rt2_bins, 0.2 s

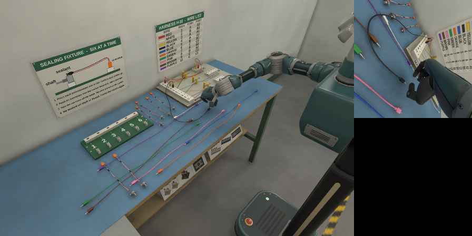R 592 14 849, 6 -40 -92, 99 16 0, 9, tips 17 30 107, 18 64 108, 7 44 74, -10 40 66, -21 39 60. Base. Camera -23 842 1608, 56 -52 -65, -68 -73 -1

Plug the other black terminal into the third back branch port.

0 128 127 119 103 125 128 230 128 128 128 128 128 128 128 128 128 128 128 128 128 128 128 128 128 128
